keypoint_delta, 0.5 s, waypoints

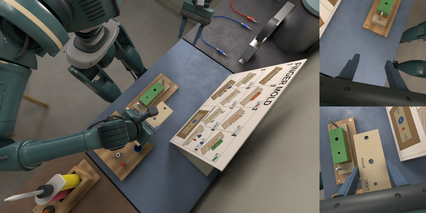R -43 559 143, 35 87 36, 72 0 -70, 58. L 103 522 480, -26 87 -42, -85 0 53, 56. Base. Camera 672, -2 94 34, 100 2 0

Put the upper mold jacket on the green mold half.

R552508587504498495492499511 L500500500 B500500500
